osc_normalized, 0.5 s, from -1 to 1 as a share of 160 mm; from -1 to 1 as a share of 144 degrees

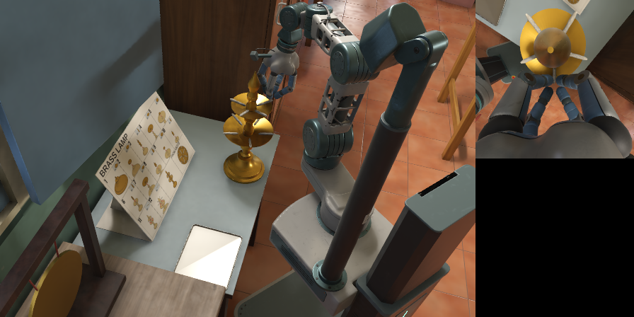R 486 -41 339, 4 13 -99, 50 -86 -9, 15, tips 0 -17 158, 17 0 157, 0 17 157, -17 0 157. Base. Camera -376 748 1217, 55 -43 -72, -56 -83 7

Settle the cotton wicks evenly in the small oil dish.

[-0.005, 0.021, -0.013, 0.000, -0.001, -0.007, 0.81, 0.000, 0.000, 0.000, 0.000, 0.000, 0.000, 0.000, 0.000, 0.000, 0.000, 0.000, 0.000, 0.000, 0.000, 0.000]
